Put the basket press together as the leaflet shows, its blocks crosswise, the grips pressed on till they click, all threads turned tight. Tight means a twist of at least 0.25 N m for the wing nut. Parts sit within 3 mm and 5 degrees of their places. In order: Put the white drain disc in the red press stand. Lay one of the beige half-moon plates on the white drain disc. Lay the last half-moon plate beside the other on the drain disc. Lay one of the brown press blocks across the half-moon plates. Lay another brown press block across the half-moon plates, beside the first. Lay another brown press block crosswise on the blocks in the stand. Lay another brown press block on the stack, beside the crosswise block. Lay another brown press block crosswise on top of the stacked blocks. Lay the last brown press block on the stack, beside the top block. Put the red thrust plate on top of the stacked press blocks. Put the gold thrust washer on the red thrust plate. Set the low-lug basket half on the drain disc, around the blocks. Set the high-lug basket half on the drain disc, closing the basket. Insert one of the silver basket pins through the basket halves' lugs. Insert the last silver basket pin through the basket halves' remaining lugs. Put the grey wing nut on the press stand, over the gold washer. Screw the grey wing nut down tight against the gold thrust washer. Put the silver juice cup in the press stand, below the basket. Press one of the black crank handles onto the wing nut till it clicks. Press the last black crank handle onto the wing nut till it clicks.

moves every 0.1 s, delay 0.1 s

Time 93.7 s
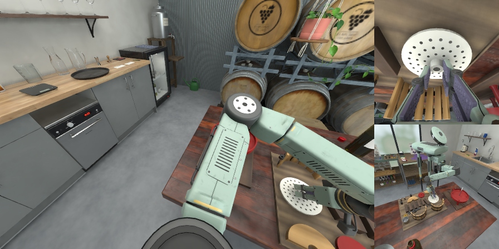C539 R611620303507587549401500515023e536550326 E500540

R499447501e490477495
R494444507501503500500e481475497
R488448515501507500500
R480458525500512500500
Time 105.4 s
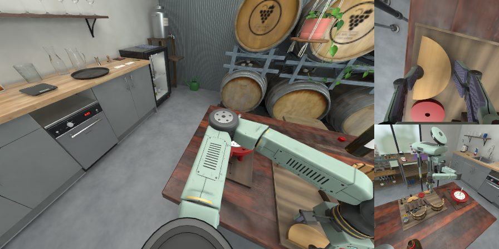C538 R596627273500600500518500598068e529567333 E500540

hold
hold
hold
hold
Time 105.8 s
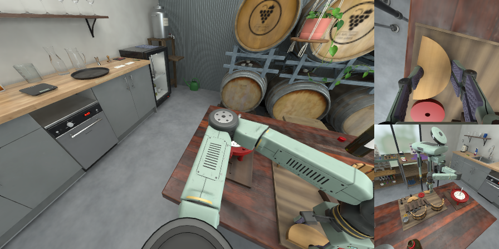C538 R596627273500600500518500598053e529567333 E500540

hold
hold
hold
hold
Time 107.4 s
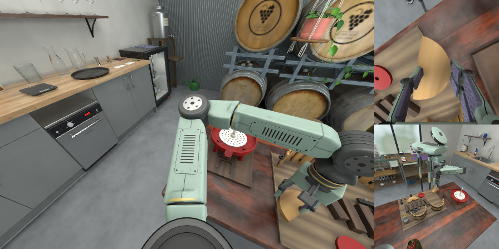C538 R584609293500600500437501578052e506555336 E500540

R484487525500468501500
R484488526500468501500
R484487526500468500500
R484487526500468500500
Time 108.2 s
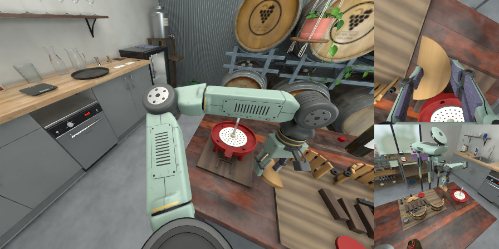C538 R570598315500600499400500493052e482545331 E500540

R485492525500468500500e483499495
R485494525500469501500e485508499
R484495525500469501500e485504497
R484495526500468501500
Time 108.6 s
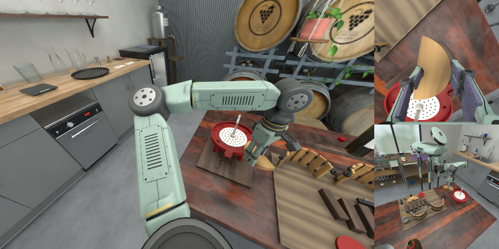C538 R563595326500600499415500448052e474544328 E500540

R484494525501468500500
R484494526501468500500
R484495526500468500500e488505497
R484495525500468500500e490508499
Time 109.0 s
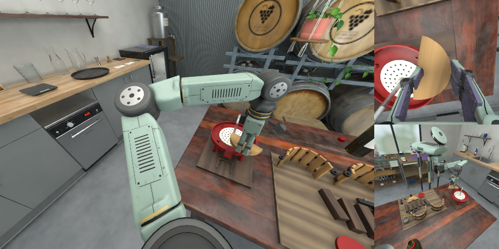C538 R556592336500600500448500415052e467542325 E500540

R485496524500470500500
R491497515501482501500
R497498505500493501500
hold
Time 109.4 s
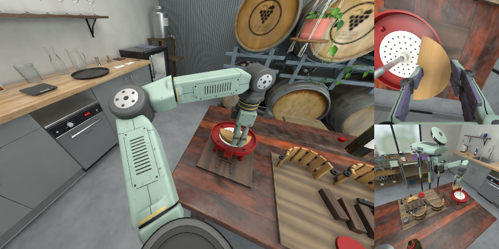C538 R551591344500600500480500402052e464543324 E500540

R500500500
R500502502
R503512509
R506523516501500499500
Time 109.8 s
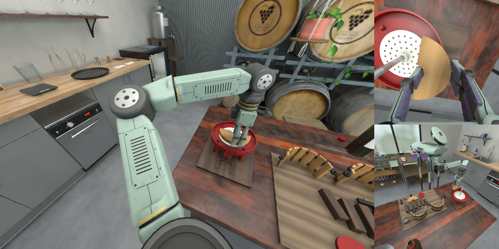C538 R551592345500600499480499402052e464543324 E500540

R506526517
R505522513
R504517507
R502514503
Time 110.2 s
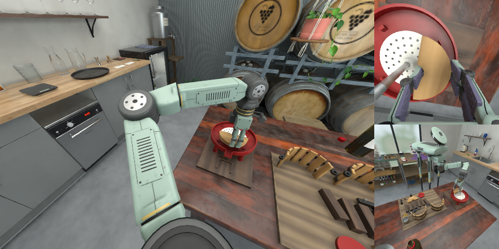C538 R553602351501600500481500402052e466548327 E500540

R500510502
R500507501500500500510
R500504500500500500506
hold
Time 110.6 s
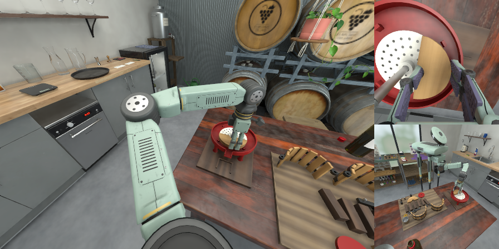C538 R554606352501600500480500402056e466550328 E500540

hold
R500499500501501500500
R498498500505504499500
R497496499510508498500
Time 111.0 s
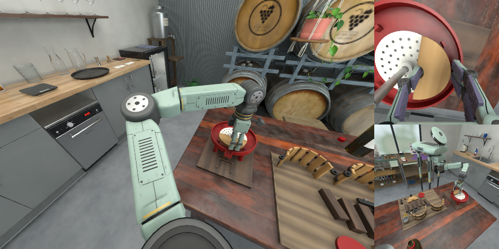C538 R554606352501600501479502402059e466550328 E500540

R496495498513510496500
R496496499513511496500
R496496499512510496500
R497496499511509496485
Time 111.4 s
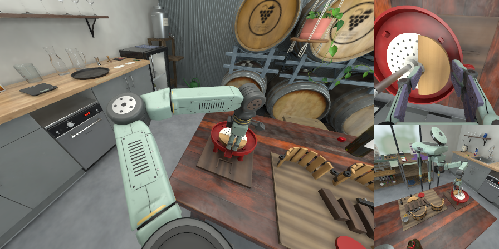C538 R552604351507598519466520408059e460549324 E500540

R498498500507506497500
R499500502
R502501506
R504501508
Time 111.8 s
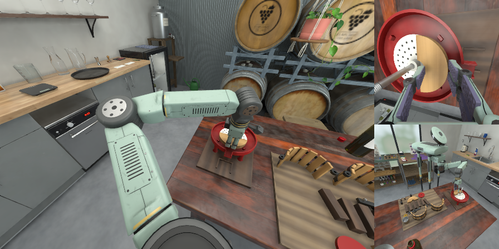C538 R551603352512596527460529413044e455549321 E500540

R504501508
R503500506
hold
hold
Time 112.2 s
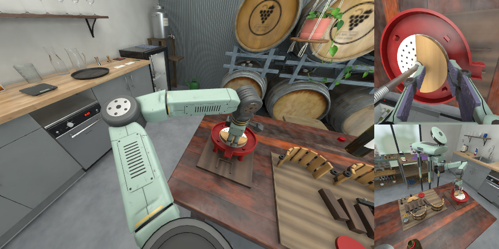C538 R553604355512596526460529413044e456549323 E500540

R500500500
hold
R500497500
R498482496498500501500
R498469490494500502500
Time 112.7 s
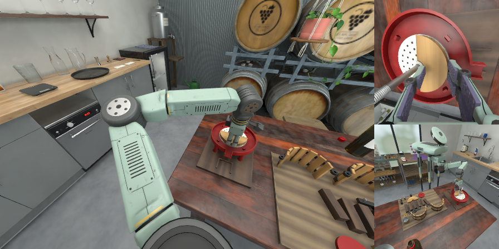C538 R553602355512596526460529413044e457549323 E500540

R506471478491500503500
R518483466490500504500e525491509
R529500457492500504500e534507519
R533514455495500503500e537511520
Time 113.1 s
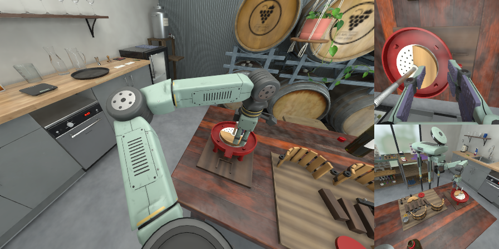C538 R557592344507599515460516410044e462544323 E500540

R535522453495500503500
R534523454495500502511
R534525454496500502500
R532526457496500501523
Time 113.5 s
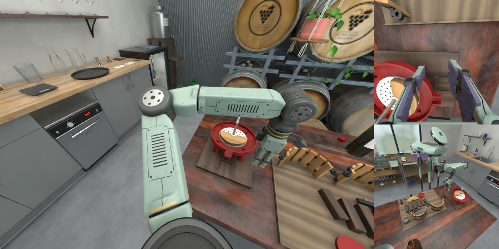C538 R572601324504600508459509409048e478547331 E500540

R530526461496500501500
R524522469497500501500
R517516478498500500500
R511511485498500500500
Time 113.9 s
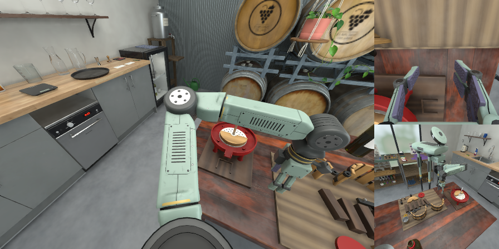C538 R583612309501600504459504409068e495548334 E500540

R505505493
R502501498
hold
R500500500
B500500499
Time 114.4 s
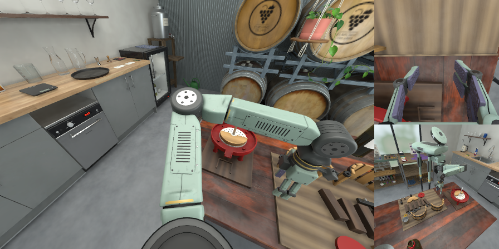C538 R586614306501600502459503409068e500549334 E500540

B500496492
B499489478
B497481462
B496474448
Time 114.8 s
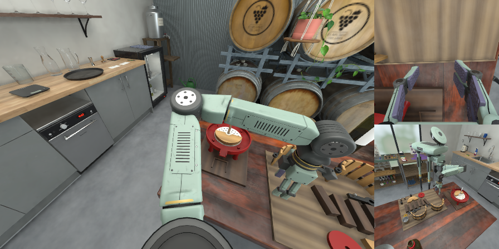C539 R586614307502600502459503409068e497549334 E500540

B496470439
B495467433
B495467432
B495469435
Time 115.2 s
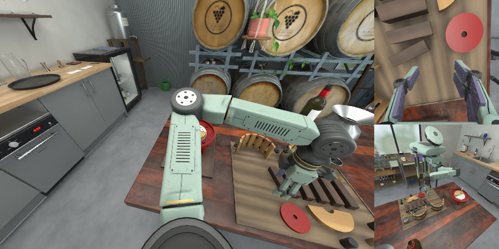C539 R586614306501600502459502409068e494549334 E500540

B496471441
B497476452
B498484466
B499491481
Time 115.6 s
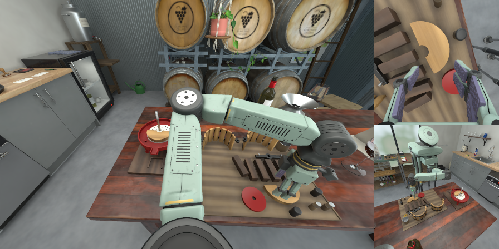C538 R586614306501600502459502409068e496549334 E500540

hold
hold
hold
hold
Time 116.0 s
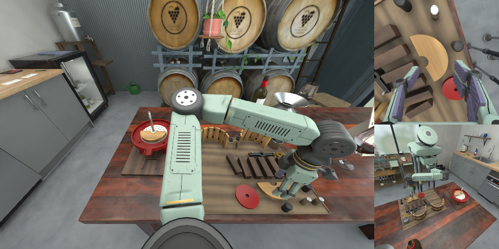C539 R586614307501600502459503409068e500549334 E500540

hold
R501500499499500501500
R501500498498500501500
hold
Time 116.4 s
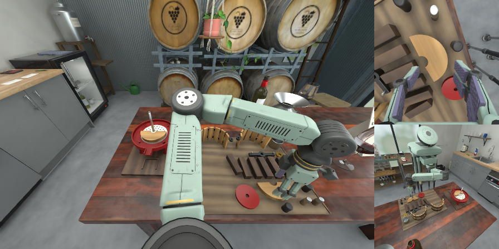C538 R586614306500600501459501409068e500549334 E500540

R500500500499500500500
hold
hold
hold
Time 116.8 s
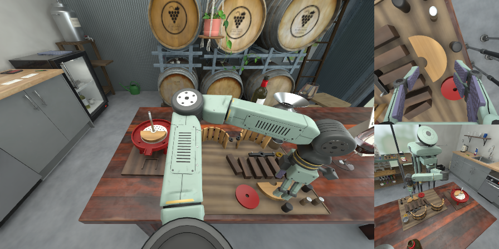C538 R586614306500600500459500409068e500550335 E500540

R500514500500501500500
R500527500
R500530500
R500523501
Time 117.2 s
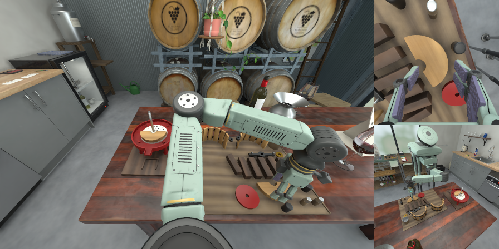C538 R586621306500600500458500409068e500553335 E500540

R500516500
R500511499
R500506500
hold
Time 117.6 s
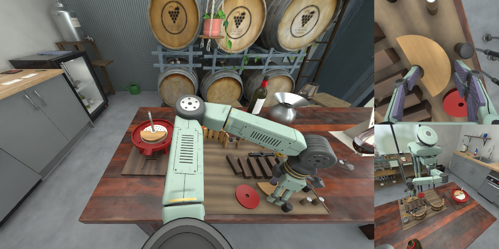C538 R586627306500600500458500409068e501556336 E500540

hold
R500499500500500500474
hold
R500500500
hold
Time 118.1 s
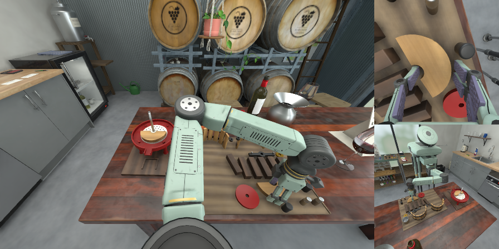C538 R586627306500600500458500409064e501556336 E500540

hold
hold
hold
hold
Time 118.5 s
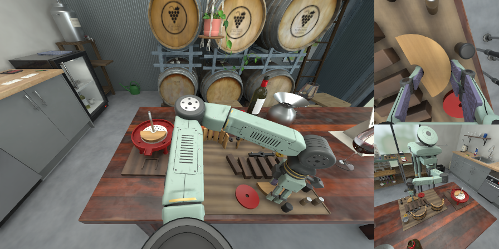C538 R586628306500600500458500409053e501556336 E500540

hold
hold
R500484500
R499467502500499500500
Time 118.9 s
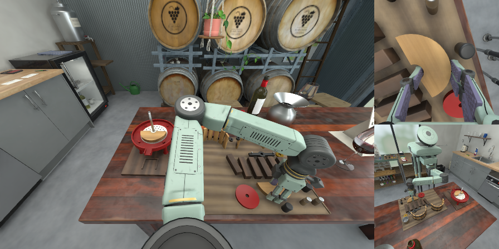C538 R586628306500600500458500409052e501556336 E500540

R494456511500493500500
R488456522500486500500
R481463534500478500500
R475469543500472501500e467488493
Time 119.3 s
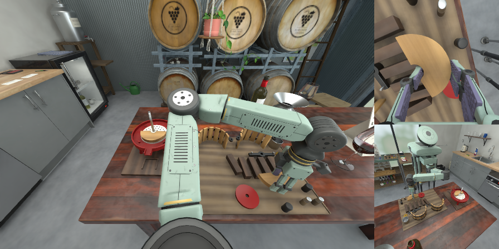C538 R583611311501600500468500405052e496549334 E500540

R472472546500469501500e467503497
R471475544500469500500e469502495
R466479543500468500500e467496491
R462485538501469501500
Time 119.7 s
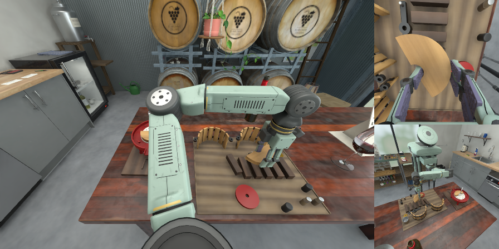C539 R572599329501600500511499401052e481547331 E500540

R459491535501469501500
R457496533500469501500
R454498530500469500500
R453498527500469500500
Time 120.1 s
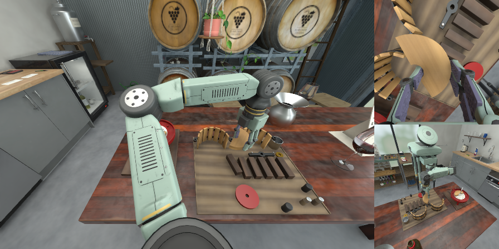C538 R554595344500600500554500416052e467544326 E500540

R452498525500469500500
R453498524500470501500
R452498524500470501500
R451498526500469501500
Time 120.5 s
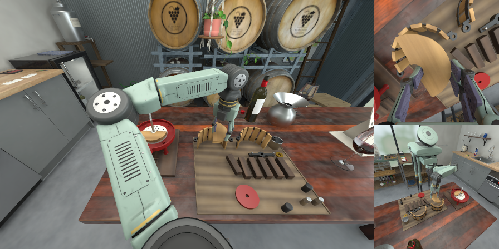C538 R534594355501600500585499448052e453542317 E500540

R453498526500469500500e479508487
R453498527501469501500e481514491
R453499527500469501500
R454498527500470501500
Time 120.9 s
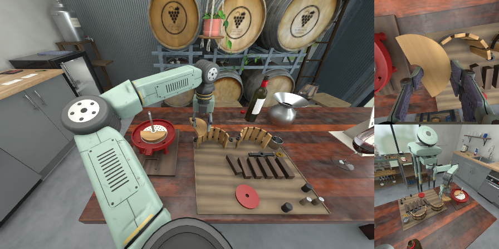C538 R514593366501600500600499492052e443545310 E500540

R454498527500469500500
R453498527501469500500
R453498526501469501500
R452498525500470501500
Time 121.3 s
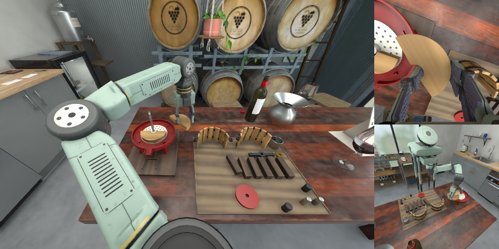C538 R494592377501600500593499537052e439544306 E500540

R452498523500470501500
R453498522501470500500
R457498519501473501500
R462498516500477501500
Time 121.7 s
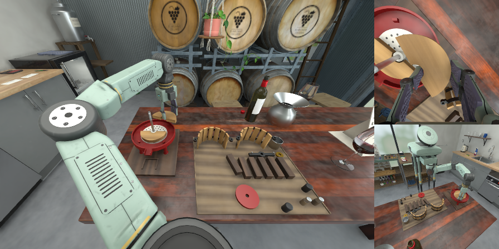C538 R473591387501600500567500574052e438544305 E500540

R474499511500484501500
R483500507500489501500
R493500503501495500500
R498499501
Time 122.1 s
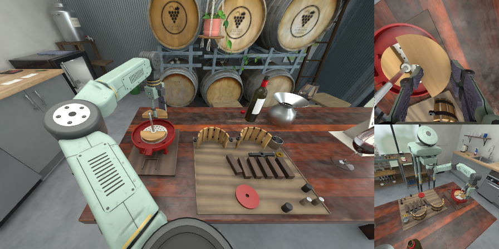C538 R460591392500600500545500589052e439544306 E500540

R500499500500500500500
hold
hold
R500514490
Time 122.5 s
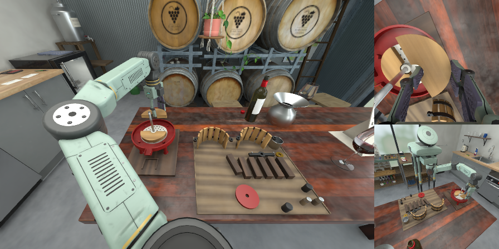C538 R460591393500600500544500590052e439544306 E500540

R499527481500499500500
R499529481500499500500
R500520488
R500515493
